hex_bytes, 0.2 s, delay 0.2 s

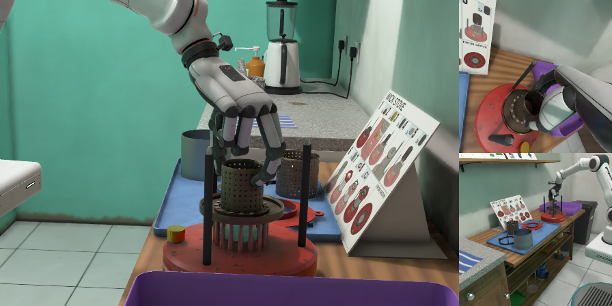R 31 301 1112, 0 100 -1, 78 0 -63, 65, tips 22 22 177, 34 109 178, 9 108 178, -15 61 80, -31 59 72. Camera 492, 1 24 97, 100 -3 0

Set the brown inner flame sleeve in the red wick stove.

8008008008008008007A27FF7E18027FC8128007FF813805800800800800800800
